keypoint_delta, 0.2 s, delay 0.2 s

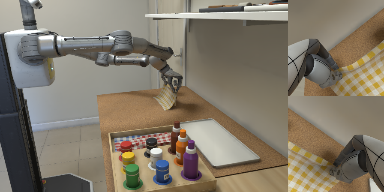R 173 458 1457, 3 100 0, 98 -3 17, 0, tips 18 44 133, 18 59 135, 7 48 68, -11 46 60. L 141 461 1642, 3 100 1, -99 3 -17, 0, tips 18 -44 133, 18 -59 134, 7 -49 68, -11 -47 60. Base. Camera 568, -1 32 95, 100 4 0

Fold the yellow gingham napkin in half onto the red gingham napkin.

R474462494503501501503500500t503529486i505473486m500500500r500499500 L475462494504501500504500500t503473487i505526487m500501500r500501500 B500500500
